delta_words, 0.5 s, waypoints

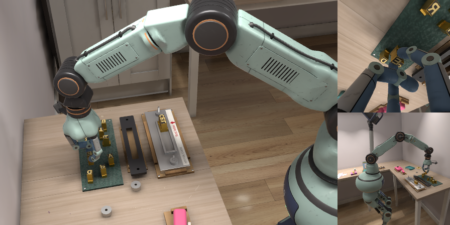R -220 850 819, 1 100 -1, 94 0 35, 25, tips 0 29 102, 15 7 146, -15 7 146. Base. Camera 922, 0 65 76, 100 0 0

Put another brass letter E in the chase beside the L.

R right 80 up 25 away 47 ccw 35 close 15t500500501i495499498m505499498 B500500500
